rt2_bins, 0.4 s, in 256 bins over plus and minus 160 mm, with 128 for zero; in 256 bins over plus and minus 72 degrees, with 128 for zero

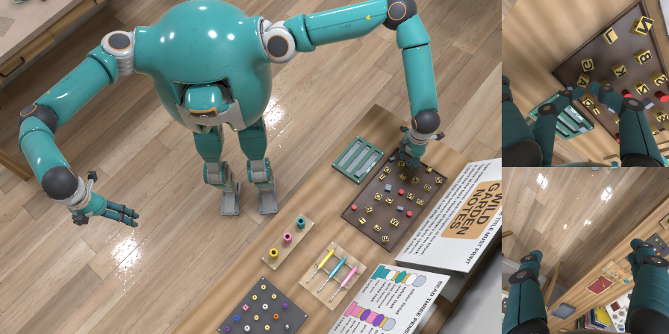R 529 -228 339, 0 0 -100, 0 100 0, 126, tips 0 -75 146, 12 74 147, -12 74 147. L 257 619 67, -3 -1 -100, 99 16 -3, 54, tips 0 14 144, 12 -104 128, -12 -9 147. Base. Camera 910 274 1361, -45 -11 -89, 0 99 -12

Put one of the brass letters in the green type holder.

0 128 128 128 128 128 128 0 128 128 128 128 128 128 128 128 128 126 149 117 127 129 123 145 128 128 128 128 128 128 128 128 128 128 128 128
